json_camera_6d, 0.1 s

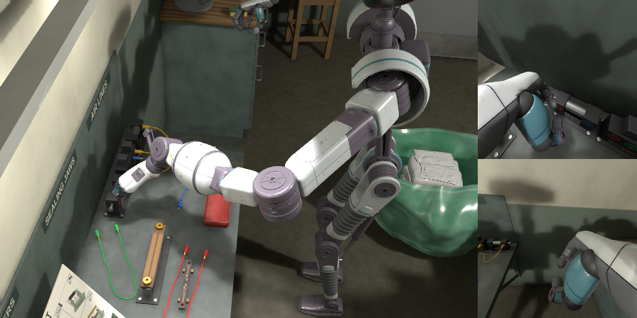R 27 -531 2230, -22 93 31, -92 -30 25, 11, tips 24 36 134, 26 81 135, 9 54 93. L -373 102 1837, -23 36 90, 73 -55 40, 11, tips 24 -36 133, 26 -81 135, 9 -54 92. Base. Camera 1464, 5 -73 -68
{"right": {"position": [0.027, -0.531, 2.230], "rotation": [-0.324, 0.227, -0.918, -0.921, -0.299, 0.251], "gripper": 0.011, "thumb": [0.024, 0.036, 0.134], "index": [0.026, 0.081, 0.135], "middle": [0.009, 0.054, 0.093]}, "left": {"position": [-0.373, 0.102, 1.837], "rotation": [-0.648, -0.748, 0.140, 0.727, -0.554, 0.405], "gripper": 0.011, "thumb": [0.024, -0.036, 0.133], "index": [0.026, -0.081, 0.135], "middle": [0.009, -0.054, 0.092]}, "base": [0.000, 0.000, 0.000]}

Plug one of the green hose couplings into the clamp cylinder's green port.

{"right": {"position": [0.027, -0.531, 2.230], "rotation": [-0.324, 0.227, -0.918, -0.921, -0.299, 0.251], "gripper": 0.011, "thumb": [0.024, 0.036, 0.134], "index": [0.026, 0.080, 0.136], "middle": [0.009, 0.054, 0.092]}, "left": {"position": [-0.387, 0.144, 1.806], "rotation": [-0.565, -0.803, 0.189, 0.792, -0.465, 0.395], "gripper": 0.011, "thumb": [0.024, -0.036, 0.133], "index": [0.026, -0.081, 0.135], "middle": [0.009, -0.054, 0.092]}, "base": [0.000, 0.000, 0.000]}
